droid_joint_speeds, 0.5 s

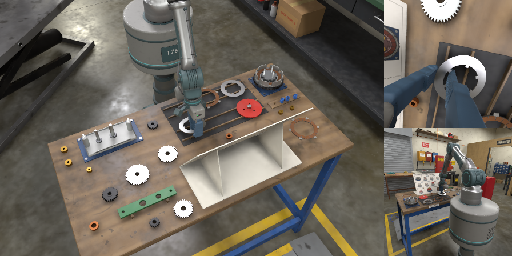R joints 16 52 92 2 29 -99, 634 -175 28, 11 -2 -99, -98 16 -11, 22. Torso joints 274. Base. Camera 1384 -624 1084, -55 32 -77, 52 86 -1

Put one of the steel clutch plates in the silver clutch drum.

[-0.03, -0.08, 0.03, -0.02, 0.07, 0.08, 1.00, 0.000, 0.000, 0.000, 0.000]
